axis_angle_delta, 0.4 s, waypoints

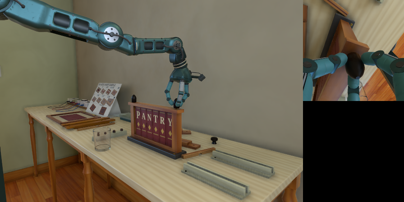R 612 306 239, -16 -13 -98, -74 -64 21, 25, tips 0 -20 153, 19 11 152, -18 10 152. Base. Camera 600 -590 364, -11 99 -13, 99 11 -2

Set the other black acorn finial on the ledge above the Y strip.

position: -0.1 0.0 -0.1; rotation: -0.73 0.00 -0.68 0.8; gripper: 4.2; thumb: 0.0 -1.0 -0.1; index: 0.9 0.5 -0.1; middle: -0.8 0.4 0.0
base: 0.0 0.0 0.0
